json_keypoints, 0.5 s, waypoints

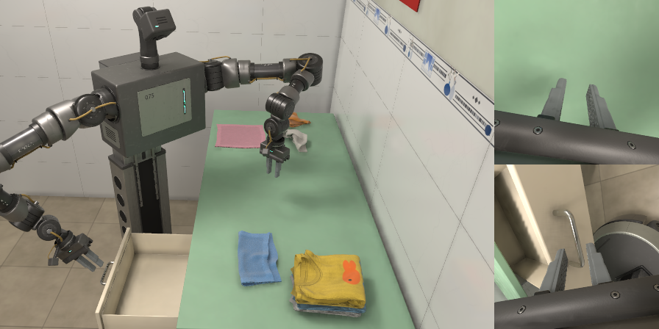R 209 -379 745, 43 44 -79, -55 -57 -61, 28. L 382 309 923, 0 0 -100, -99 -10 0, 30. Base. Camera 1320 -760 1838, -60 60 -53, 69 73 3
{"right": {"points": [157.4, -432.2, 839.9, 221.6, -365.5, 759.9, 195.5, -392.8, 730.6]}, "left": {"points": [381.8, 308.8, 1042.6, 357.0, 306.3, 922.6, 406.5, 311.4, 922.6]}, "base": [0.0, 0.0, 0.000]}

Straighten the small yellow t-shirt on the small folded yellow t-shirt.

{"right": {"points": [157.3, -433.1, 840.4, 221.3, -366.4, 760.2, 195.2, -393.6, 731.0]}, "left": {"points": [382.0, 308.8, 1042.5, 357.4, 306.4, 922.5, 406.9, 311.4, 922.6]}, "base": [-0.1, 0.0, -0.001]}
